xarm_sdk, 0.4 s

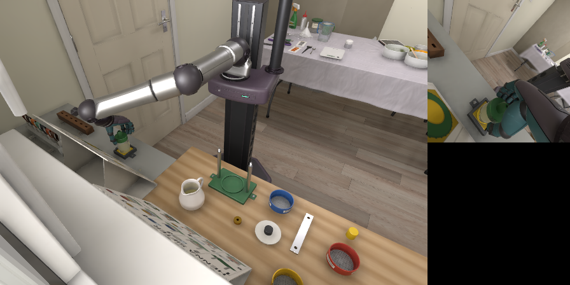R 476 -365 91, 0 0 -100, -99 -15 0, 61, tips 15 9 124, 21 85 125, 4 85 126, -13 85 121, -28 87 109. Base. Camera 1053 343 771, -69 -31 -66, -41 91 0
arm.set_servo_cartesian([476.0, -364.6, 91.4, -179.8, 0.0, -81.2])
arm.set_gripper_position(539)
arm.move_thumb(15.1, 8.8, 124.3)
arm.move_index(21.1, 84.5, 125.4)
arm.move_middle(4.2, 84.9, 125.7)
arm.move_ring(-12.8, 84.6, 121.2)
arm.move_little(-27.6, 86.8, 108.9)
base.move(0.0, 0.0, 0.0)

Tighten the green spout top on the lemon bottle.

arm.set_servo_cartesian([477.8, -362.4, 93.9, -180.0, 0.0, -23.7])
arm.set_gripper_position(536)
arm.move_thumb(15.2, 9.0, 124.3)
arm.move_index(21.1, 84.3, 125.4)
arm.move_middle(4.2, 84.7, 125.7)
arm.move_ring(-12.8, 84.4, 122.0)
arm.move_little(-27.7, 86.7, 108.8)
